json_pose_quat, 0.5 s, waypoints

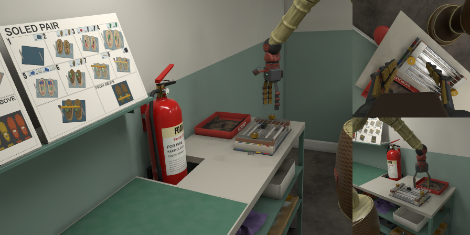R 429 -376 136, 1 -1 -100, -39 92 -1, 90. Base. Camera 462 1263 645, 25 -91 -32, -97 -23 -9
{"arm": {"position": [0.429, -0.376, 0.136], "rotation": [0.002, -0.198, 0.980, -0.006], "gripper": 0.090}, "base": [0.000, 0.000, 0.000]}

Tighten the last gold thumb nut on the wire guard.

{"arm": {"position": [0.428, -0.376, 0.220], "rotation": [0.003, -0.198, 0.980, -0.003], "gripper": 0.132}}
